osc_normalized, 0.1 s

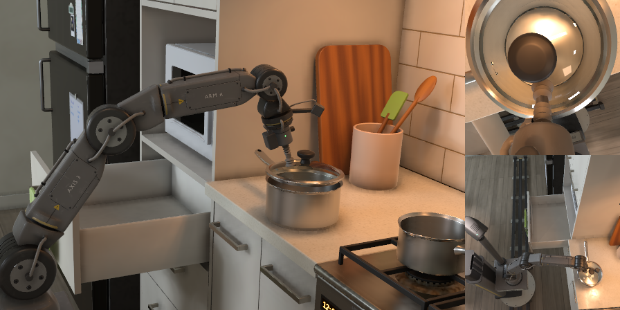R 639 -87 378, 32 -6 -94, -16 -99 0, 0. Base. Camera -126 -1318 796, 43 86 -27, 90 -44 4

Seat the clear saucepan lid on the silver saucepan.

[0.001, 0.000, -0.026, 0.000, 0.000, 0.000, 1.00, 0.000, 0.000, 0.000]
